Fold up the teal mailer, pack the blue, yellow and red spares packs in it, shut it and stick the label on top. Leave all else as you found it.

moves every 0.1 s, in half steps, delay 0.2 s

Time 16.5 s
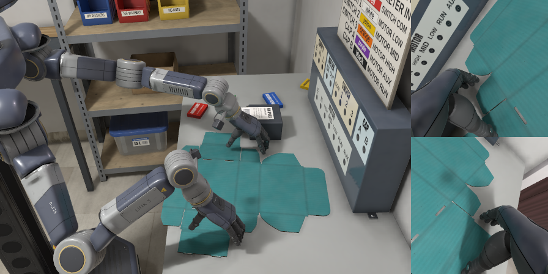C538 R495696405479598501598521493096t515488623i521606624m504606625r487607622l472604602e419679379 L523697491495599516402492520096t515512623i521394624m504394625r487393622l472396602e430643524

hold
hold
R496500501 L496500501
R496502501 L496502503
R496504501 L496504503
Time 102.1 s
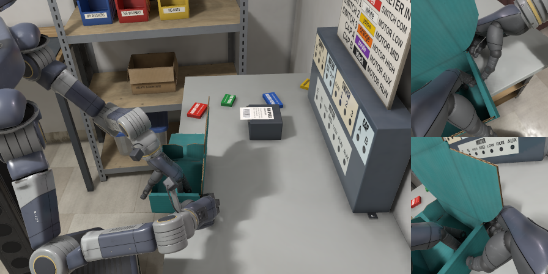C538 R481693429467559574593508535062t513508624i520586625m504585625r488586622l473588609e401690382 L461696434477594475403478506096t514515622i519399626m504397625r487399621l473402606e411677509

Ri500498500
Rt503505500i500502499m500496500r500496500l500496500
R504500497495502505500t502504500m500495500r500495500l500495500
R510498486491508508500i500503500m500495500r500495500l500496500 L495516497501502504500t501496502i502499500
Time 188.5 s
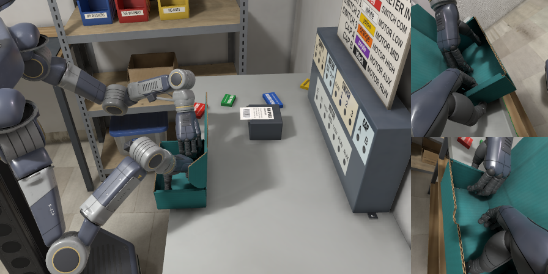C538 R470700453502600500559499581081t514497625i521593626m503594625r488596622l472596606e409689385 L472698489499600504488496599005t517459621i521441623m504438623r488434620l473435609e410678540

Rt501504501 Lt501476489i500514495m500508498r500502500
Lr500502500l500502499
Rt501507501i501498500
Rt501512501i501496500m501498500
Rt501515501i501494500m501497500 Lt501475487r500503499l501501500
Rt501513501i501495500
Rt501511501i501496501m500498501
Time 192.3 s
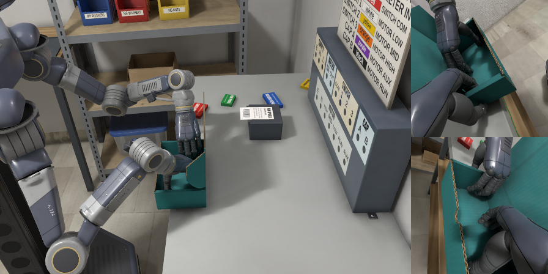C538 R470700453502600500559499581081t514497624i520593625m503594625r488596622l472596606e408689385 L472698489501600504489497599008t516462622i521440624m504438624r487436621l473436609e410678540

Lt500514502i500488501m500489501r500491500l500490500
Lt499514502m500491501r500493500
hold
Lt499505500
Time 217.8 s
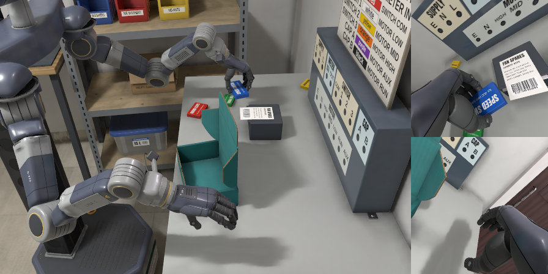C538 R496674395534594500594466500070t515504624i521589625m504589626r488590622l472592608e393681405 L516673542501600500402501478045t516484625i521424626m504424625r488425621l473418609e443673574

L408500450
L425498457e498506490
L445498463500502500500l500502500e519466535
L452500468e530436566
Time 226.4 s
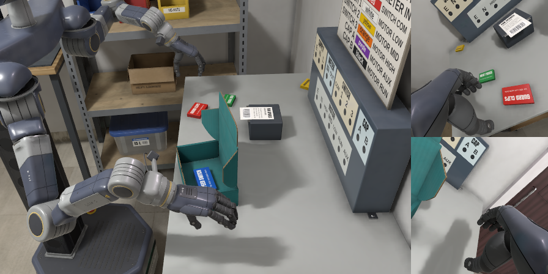C538 R496674395534594500594466500070t515504624i521589625m504589626r488590622l472592608e393681405 L475669570500600500400500496066t515494624i521413626m504413626r488412622l473410609e400625632

hold
L498498498
hold
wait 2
B501503496
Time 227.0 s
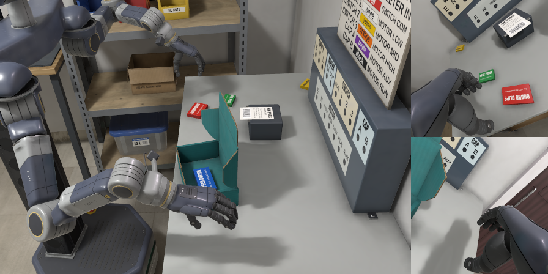C538 R496674395534594500594466500070t515504624i521589625m504589626r488590622l472592608e393681405 L475669570500600500400500496066t515494624i521413626m504413626r488412622l473410609e401625632

B502510486
B505521472
B509532458
B512541446
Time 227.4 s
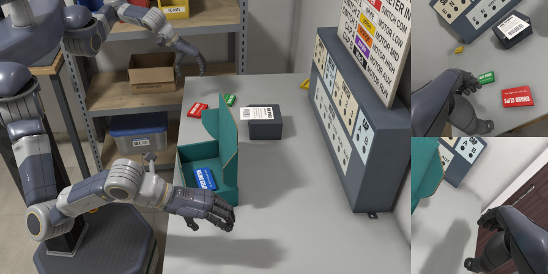C538 R492674393534594498594466495070t515504624i521589625m504589626r488590622l472592608e390681408 L479668568500600501400500500066t515494624i521413626m504413626r488412622l473410609e407625634

B513547437
B515550431
B516551429
B515550430
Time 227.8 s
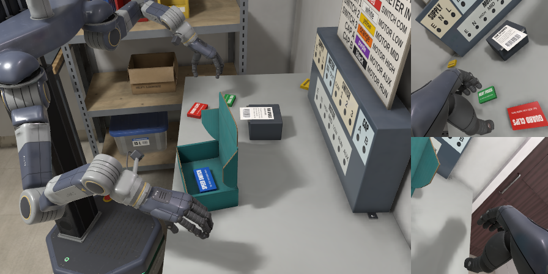C538 R477673390533594492592466478070t515504624i521589625m504589626r488590622l472592608e380681422 L497669565500600500402500519066t515494624i521413626m504413626r488412622l473410609e439625642

B514547435
B512541443
B510534454
B506524467
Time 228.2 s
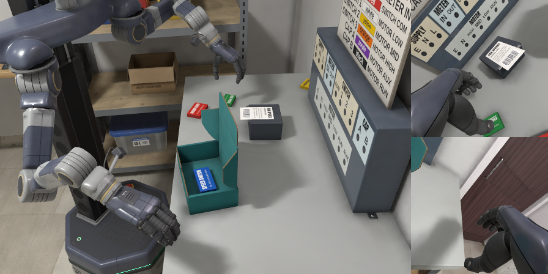C538 R461673388531594485585466461070t515504624i521589625m504589626r488590622l472592608e372681439 L515669556500600500407500538066t515494624i521413626m504413626r488412622l473410609e473625642

B503513481
hold
hold
hold
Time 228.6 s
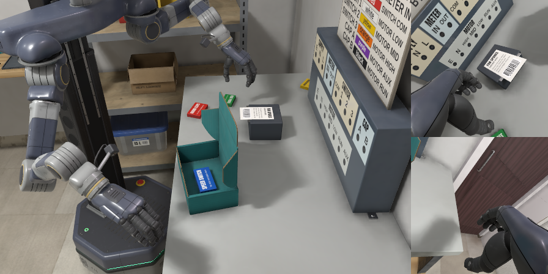C538 R455673388530594483583466455070t515504624i521589625m504589626r488590622l472592608e369681446 L520669552500600500410500544066t515494624i521413626m504413626r488412622l473410609e484625641

hold
L501502504
hold
hold
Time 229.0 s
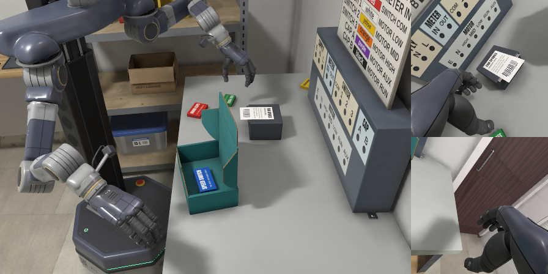C538 R455674388530594484583466455070t515504624i521589625m504589626r488590622l472592608e369681445 L520669551500600500410500544066t515494624i521413626m504413626r488412622l473410609e483625641

hold
L527500536500494500500t500504500i500496500m500496500r500496500l499497499
L556500573500490500500t500508500i500492500m500492500r500492500l499493497
L567500588500490500500t500507500e450512537
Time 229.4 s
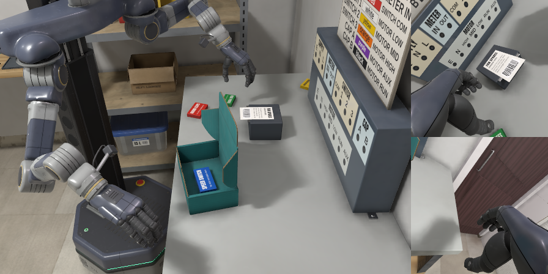C538 R455674388530594484583466455070t515504624i521589625m504589626r488590622l472592608e369681445 L522669554500600500409500542068t515495625i521412626m504412626r488412622l473410609e482626643

L568502585500490500500e462508527
L571502579500490500500e475508517
L574504574500492500500e485510509
L578504571500494498500e494514503
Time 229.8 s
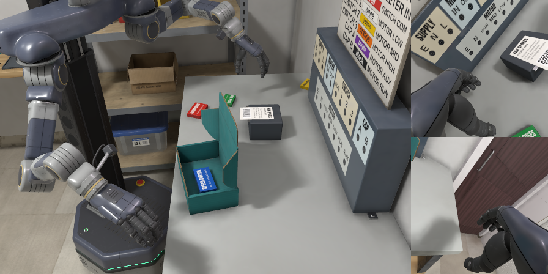C538 R455674388530594483583466455070t515504624i521589625m504589626r488590622l472592608e369681445 L538669573500600500406500535082t515502624i521405626m504405626r488405622l473407608e473628649

L579506567500496498500e502514500
L578508561500496500500e515510491
L578508551e527510483
L579508543e533510478
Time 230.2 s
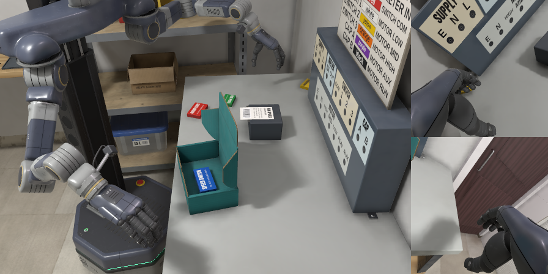C538 R455674388530594483583466455070t515504624i521589625m504589626r488590622l472592608e370681445 L555671587499600500405499532082t515502624i521405626m504405626r488405622l473407608e473631649

L578508537e538510473
L578508529e541506468
L577512521502502498500e548504461
L575512513502514498500
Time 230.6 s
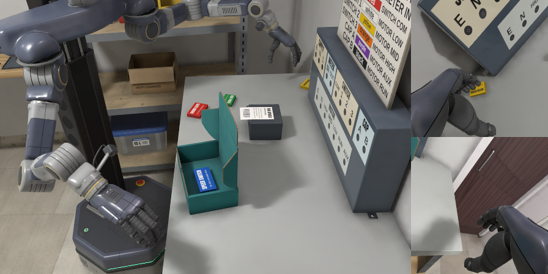C538 R455674388530594483583466455070t515504624i521589625m504589626r488590622l472592608e369681445 L573673595499600500405499532082t515502624i521405626m504405626r488405622l473407608e481633643

L572514505500526498500
L565520498500534498500
L554518496500534498500
L530510499502522498500
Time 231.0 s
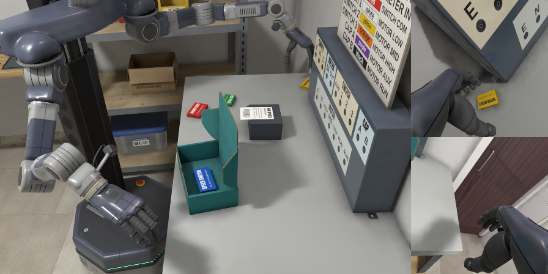C538 R455673388530594483583466455070t515504624i521589625m504589626r488590622l472592608e369681445 L589677597499600500412499547082t515502624i521405626m504405626r488405622l473407608e493635631

hold
hold
hold
hold
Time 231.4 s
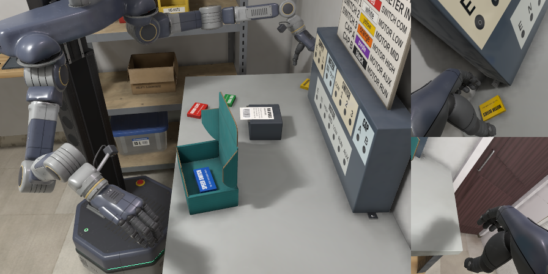C538 R455674388530594483583466455070t515504624i521589625m504589626r488590622l472592608e369681445 L593678596500600500417500556082t515502624i521405626m504405626r488405622l473407608e497636625

hold
L498500498
L498498498
hold
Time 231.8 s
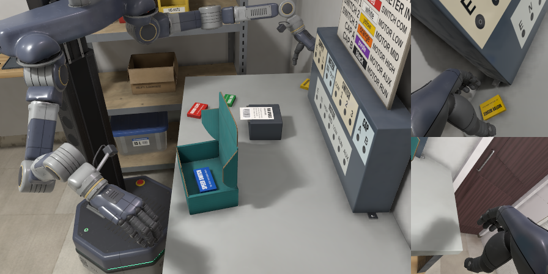C538 R455674388530594483583466455070t515504624i521589625m504589626r488590622l472592608e369681445 L593679596500600500417500556082t515502624i521405626m504405626r488405622l473407608e497636625

hold
L512534500498504500500t500496500i500503500m500504500r500504500l500506502
L524570500498508500500
L518580499500506500500t500496500i500503500m500504500r500504500l500506501
L506566501t500496500i500503500m500505500r500504500l499501499
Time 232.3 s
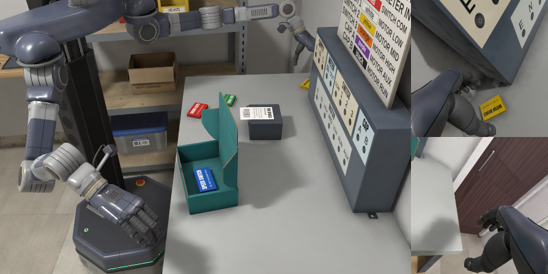C538 R455673388530594483583466455070t515504624i521589625m504589626r488590622l472592608e369681445 L595684596500600499418500557078t515500625i521406626m504407626r488407622l473411609e500639620

L498554502t500496500i500503500r500504500l499499499
L496542501t500496500i500503500m500505500r500504500l499497498
L496524501t500496500i500503500m500505500r500504500l499497498
Lt500496500i500503500m500505500r500505500l499496498
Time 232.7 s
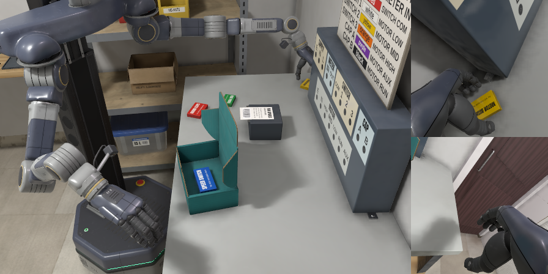C538 R455673388530594483583466455070t515504624i521589625m504589626r488590622l472592608e369681445 L597698596500600500419500559069t515495625i521410626m504412626r488412622l474418611e501644616

Lt500496500i500503500m500505500r500505500l499492498
Lt500496500i500503500m500505500r500505500
Lt500496500i500504500m500506500r500505500
Lt500496500i500504500m500506500r500505500
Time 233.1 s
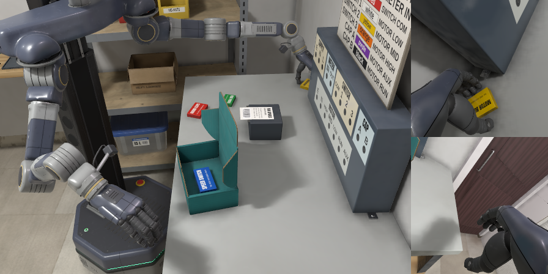C538 R455674388530594483583466455070t515504624i521589625m504589626r488590622l472592608e369681445 L597700596500600500419500559059t515490625i521414626m504419626r488418622l473414610e501645615

Lt500496500i500504500m500506500r500505500
Lt500496500i500504500m500506500r500505500
Lt500496500i500505500m500506500r500506500
Lt500501500i500505500m500501500r500506500
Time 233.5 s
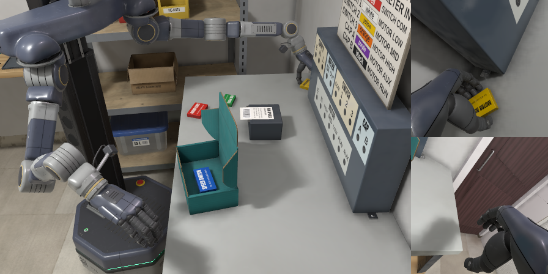C538 R455674388530594483583466455070t515504624i521589625m504589626r488590622l472592608e369681445 L597700596500600500419500559050t515486625i521418626m504425626r488423622l473410609e501645615

Li500505500m500500499r500506500
Li500506500r500501500
Li500506500
Li500506500
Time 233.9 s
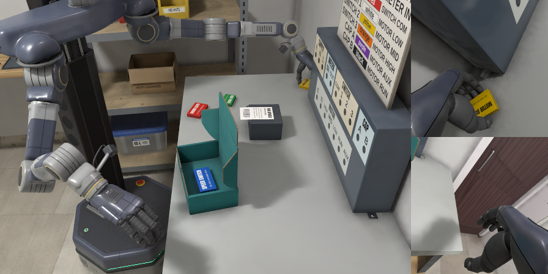C538 R455674388530594483583466455070t515504624i521589625m504589626r488590622l472592608e369681445 L597700596500600500419500559045t515487625i521425626m504428625r488430622l473410609e501645615

L498496498i500506500
Lt500494499i500503499m500501500r500502499
Lt501488499i500504499m500502500
Lt501483498i500506498m500504499r500502499
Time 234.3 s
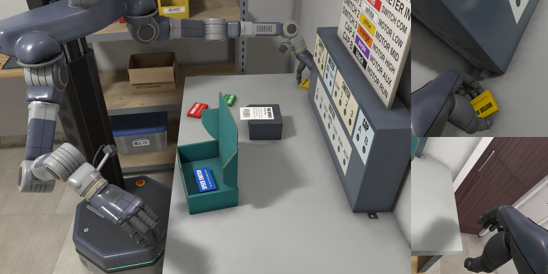C538 R455674388530594483583466455070t515504624i521589625m504589626r488590622l472592608e369681445 L597700596500600500419500559044t515488625i521430626m504428625r488429622l473410609e501645615

Li500508498
Lt500484498i500510498m500504499
hold
hold
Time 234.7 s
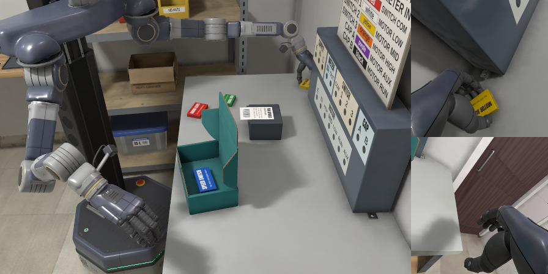C538 R455674388530594483583466455070t515504624i521589625m504589626r488590622l472592608e369681445 L597700596500600500419500559040t516484624i521429626m504429625r488430621l473410609e501645615

hold
hold
L496458501e502476510
L496418501e499458518
L488408502500496500500e493460528
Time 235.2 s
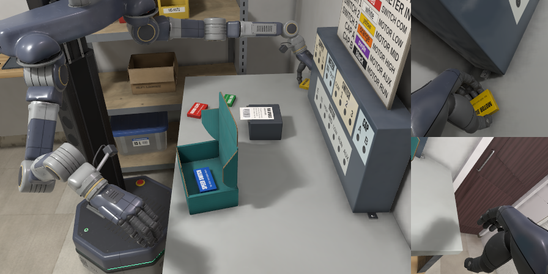C538 R455674388530594483583466455070t515504624i521589625m504589626r488590622l472592608e369681445 L597699596500600500419500559040t515484625i521430626m504429625r488430621l473410609e501643617

L478420502500488500500e485472539
L460434503500478500500e463478564
L443448502500470500500
L429462499500468500500
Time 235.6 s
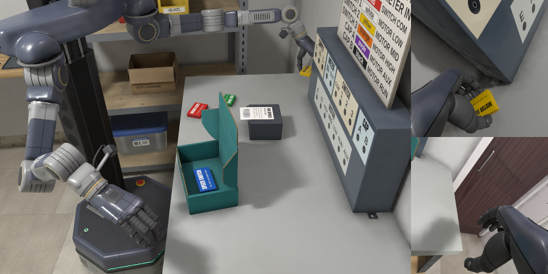C538 R455674388530594483583466455070t515504624i521589625m504589626r488590622l472592608e369681445 L594681596500600500416500554040t515484625i521430626m504429625r488430621l473410609e496636627

L419470492498470500500
L412482483498474502500
L410492474498480502500e455484541
L406496464498486500500e457482534
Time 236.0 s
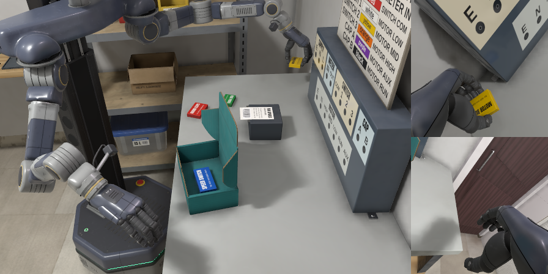C538 R455673388530594483583466455070t515504624i521589625m504589626r488590622l472592608e369681445 L581674596501600500406501535040t515484625i521430626m504429625r488430621l473410609e486633639

L403496459500486500500
L400496455500488502500
L400496451498488502500
L401496447498490502500e484484511
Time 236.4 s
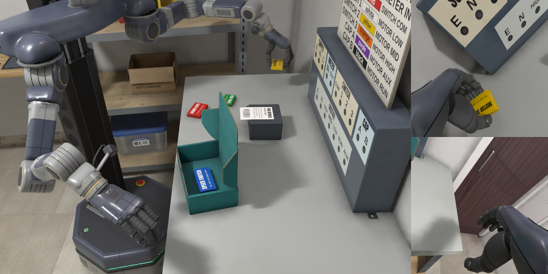C538 R455673388530594483583466455070t515504624i521589625m504589626r488590622l472592608e369681445 L558673588501600500402501521040t515484625i521430626m504429625r488430621l473410609e474629648

L402496442500492500500e496482503
L404498440500492500500e509484494
L405498438500492502500e524488488
L407498437500492502500e538486477
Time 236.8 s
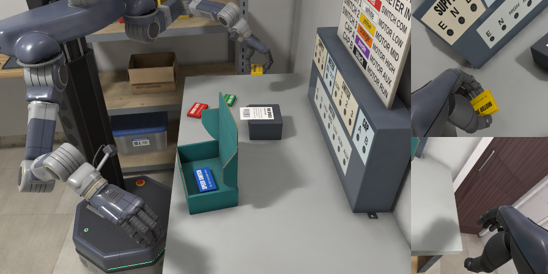C538 R455674388530594483583466455070t515504624i521589625m504589626r488590622l472592608e369681445 L537672577501600500401501514040t515484625i521430626m504429625r488430621l473410609e472626649

L409498435498492502500e552482462
L409498433498492502500e567482445
L412498430500494502500e582482424
L414498428500494502500e590480404
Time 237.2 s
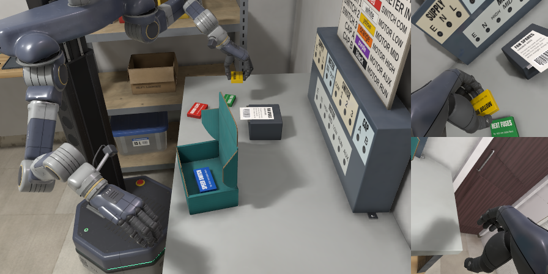C538 R455674388530594483583466455070t515504624i521589625m504589626r488590622l472592608e369681445 L517672563500600500400500507040t515484625i521430626m504429625r488430621l473410609e483623642

L415498426500494500500e591470376
L419498423500494500500e583466353
L421498421500494502500e566464338
L424498418500492502500e542454328
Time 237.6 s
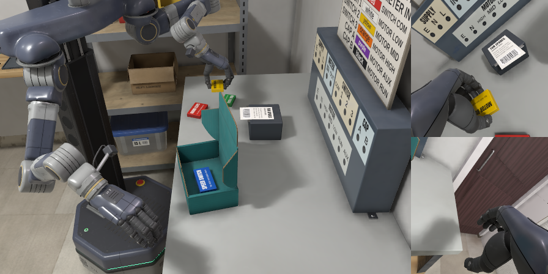C538 R455673388530594483583466455070t515504624i521589625m504589626r488590622l472592608e369681445 L498672547501600500400501503040t515484625i521430626m504429625r488430621l473410609e502617616

L428500415500492500500t501485497e516442330
L434498414498494500500e488442344
L442498415498494502500e477468364
L453498417500492502500e477494382
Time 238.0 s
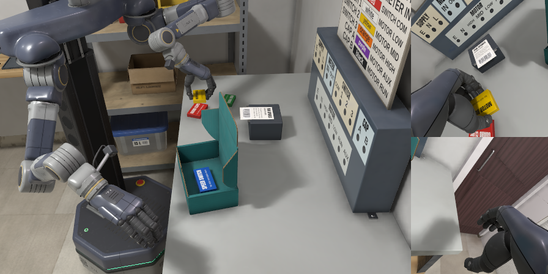C538 R455674388530594483583466455070t515504624i521589625m504589626r488590622l472592608e369681445 L483672528501600500400501497040t515484624i521430626m504429625r488430621l473410609e506605579

L461500420500492502500e468486400
L473500417498492500500e462482415
L485500415498492500500e466496427
L492502410498490500500e469514430
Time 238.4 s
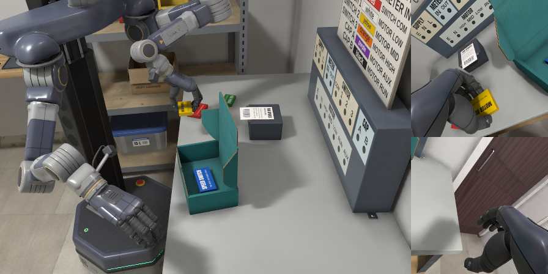C538 R455674388530594484583466455070t515504624i521589625m504589626r488590622l472592608e369681445 L473672510500600501400500491040t516484624i521430626m504429625r488430621l473410609e499602556

L498504401498490500500e465522429
L504506396500490500500e461524430
L507508393500492500500e455524431
L516508399498494498500e457524441
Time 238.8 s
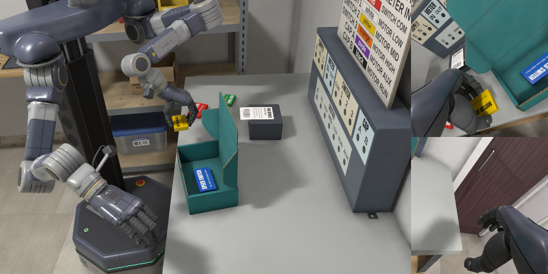C538 R455674388530594483583466455070t515504624i521589625m504589626r488590622l472592608e369681445 L472673488500600500401500484040t516484624i521430626m504429625r488430621l473410609e491606540

L524508410e464524456
L541508425e472524467
L560508436e479522475
L550506461
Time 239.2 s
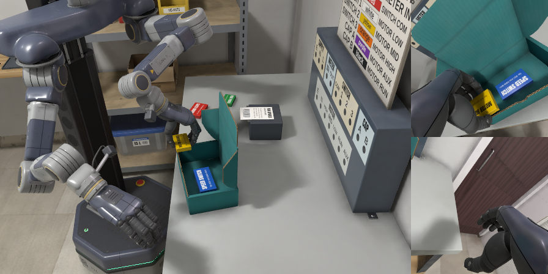C538 R455674387530594484583466455070t515504624i521589625m504589626r488590622l472592608e369681445 L475675469500600501402500480040t516484624i521430626m504429625r488430621l473410609e484609531

L522502486
Lt501485498i499510497m500504499r500501500
hold
L501498504
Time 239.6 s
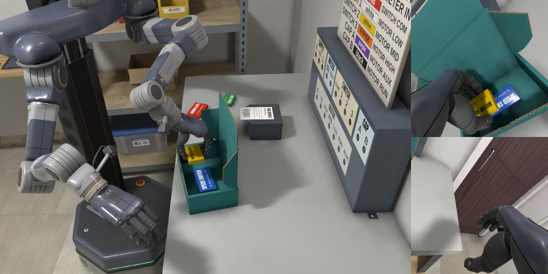C538 R455674387530594484583466455070t515504624i521589625m504589626r488590622l472592608e369681445 L484676459500600500402500480040t516484624i521430626m504429625r488430621l473410609e481613527

hold
hold
L503500506
hold
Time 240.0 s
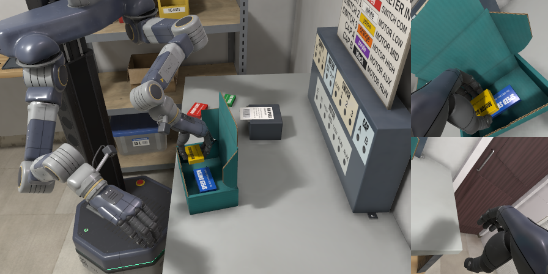C538 R455674388530594484583466455070t515504624i521589625m504589626r488590622l472592608e369681445 L484676459500600500402500480040t516485624i521430625m504430625r488430621l473410609e481613527

hold
L502500502
L518510489
L533526478
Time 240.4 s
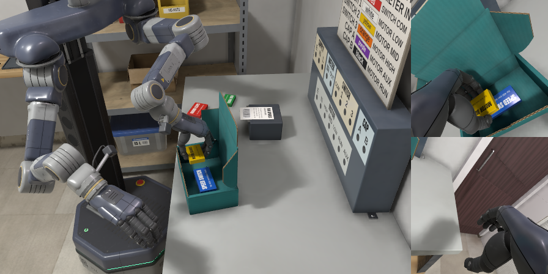C538 R455674388530594484583466455070t515504624i521589625m504589626r488590622l472592608e369681445 L484676459500600500402500480040t516485624i521430625m504430625r488430621l473410609e481613528

L527548483
L515562493
L504558501e494528491
L500546502
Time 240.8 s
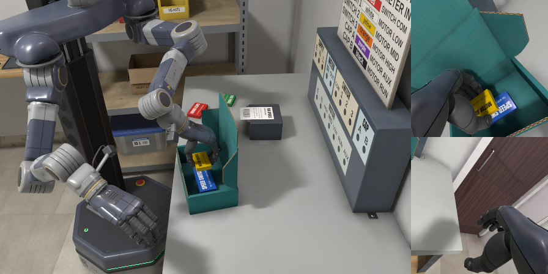C538 R455674387530594484583466455070t515504624i521589625m504589626r488590622l472592608e369681445 L490684455500600500402500480040t516485624i521430625m504430625r488430621l473410609e480620525

L498532502
L499524504
L501512504
hold
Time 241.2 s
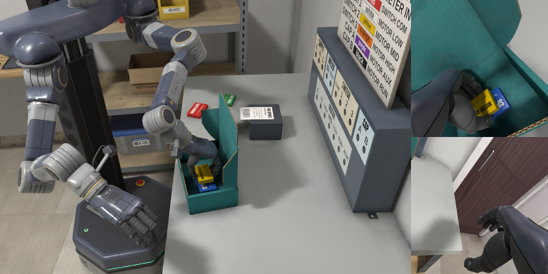C538 R455674388530594484583466455070t515504624i521589625m504589626r488590622l472592608e369681445 L490694455500600500402500480040t516485624i521430625m504430625r488430621l473410609e479624524

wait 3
L498498502
Lt500485498i500510498r500502500
L498496502
hold
L498498502
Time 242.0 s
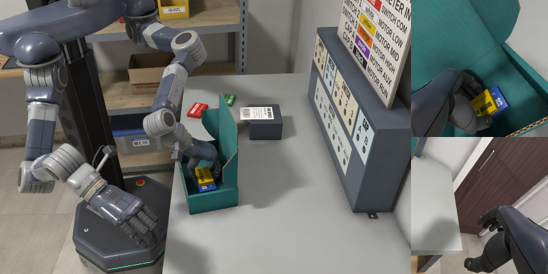C538 R455674388530594484583466455070t515504624i521589625m504589626r488590622l472592608e369681445 L490695455500600500402500480040t516485624i521430625m504430625r488430622l473410609e480624524

hold
Lt500488499i500507499m500503500
Lt500496500i500502500m500501500r500501500
Lt500501500i500499500m500499500r500499500l500499500
Lt500502500i500498500m500498500r500498500l500498499
